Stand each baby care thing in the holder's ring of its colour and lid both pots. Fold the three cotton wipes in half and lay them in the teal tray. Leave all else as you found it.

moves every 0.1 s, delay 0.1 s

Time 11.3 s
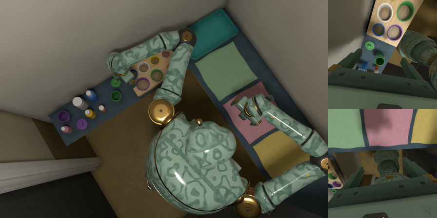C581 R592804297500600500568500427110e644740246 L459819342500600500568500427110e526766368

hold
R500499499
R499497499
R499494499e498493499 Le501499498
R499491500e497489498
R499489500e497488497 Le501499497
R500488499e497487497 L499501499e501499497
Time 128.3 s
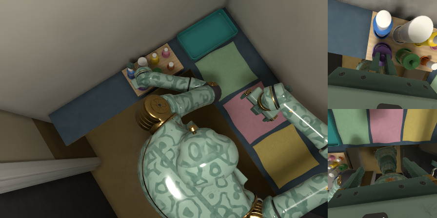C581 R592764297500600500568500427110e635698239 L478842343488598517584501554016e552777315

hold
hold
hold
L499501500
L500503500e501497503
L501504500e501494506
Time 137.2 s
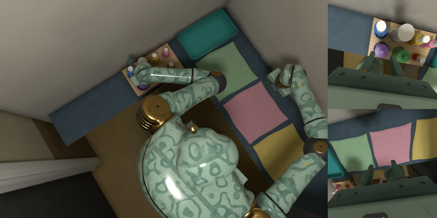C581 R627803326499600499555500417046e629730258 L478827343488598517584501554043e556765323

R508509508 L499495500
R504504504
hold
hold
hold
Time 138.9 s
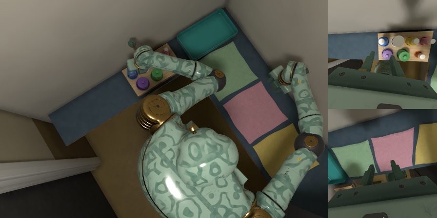C581 R630806329500600500554500416046e627732259 L472803352471595510593526526043e555766324

L498448505493511515500e499506495
L501446502492510516500e500506495
L504448498493508516500e500506494
L507451494494506515500e500506494
L509454491495504514500e500505494
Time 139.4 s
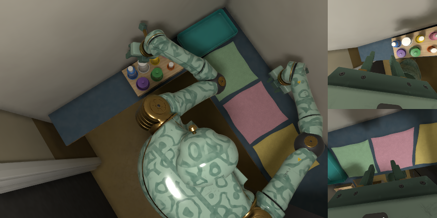C581 R630806329500600500554500416046e627732259 L472775353446584506584553504043e555768321

L509459489496503513500e500505494
L509466489497502511500e500505495
L508473490498501508500e499504496
L507480491499500506500e499503497
L504487494499500504500e500502498
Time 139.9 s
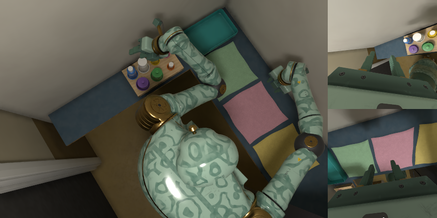C581 R630806329500600500554500416046e627732259 L477756348431572505572569497043e555770318

L502494496e500502499
Le500501500
hold
hold
hold
L499498501500500502500
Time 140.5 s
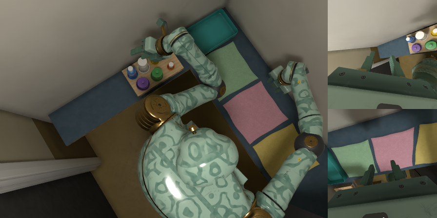C581 R630806329500600500554500416046e627732259 L478754347429570504570571496043e555771318

L498496502501500505500e492512501
L498494505501501508500e484520502
L498493509500502511500
L498491512500503514500
L499490513501504516500
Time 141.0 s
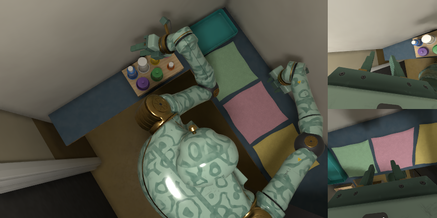C581 R630806329500600500554500416046e627732259 L477750351418557507557582495043e548780318

L502491514501505517500
L503492514500505517500
L505493514500506517500
L507494514500507517500
L509496514499507516500
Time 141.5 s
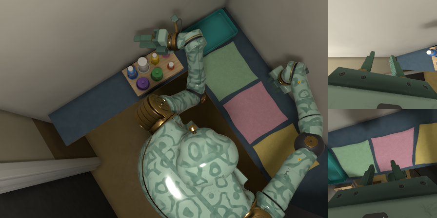C581 R630806329500600500554500416046e627732259 L480746359405528516527596491043e535793314

L510497513499507516500
L511498512499507516500
L512499512499508515500
L513501512498508515500e478514488
L514502511498508516500e479513487
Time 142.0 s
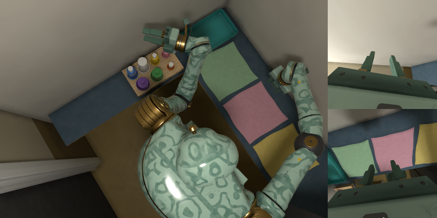C581 R630806329500600500554500416046e627732259 L486746366404501529497599487043e521802308

L515503510498508516500e475512488
L515503509498508515500
L516505508497509515500
L516505507497509515500
L516505506497508515500
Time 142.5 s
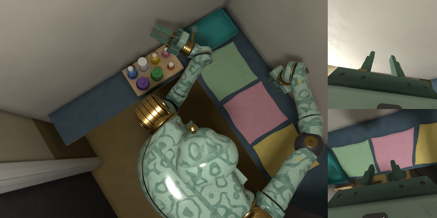C581 R630806329500600500554500416046e627732259 L495748371414475544466593485043e507807303

L517507506497508515500
L517507504498509515500
L517506503497509515500
L518506502497508515500
L519506502498508516500
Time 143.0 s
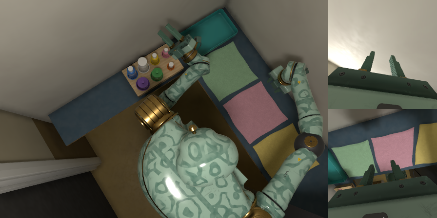C581 R630806329500600500554500416046e627732259 L505752373432456558439578488043e493809299

L518506501498508516500
L518506500497508515500
L518506499497507515500
L519506499498507516500
L519506498498507516500
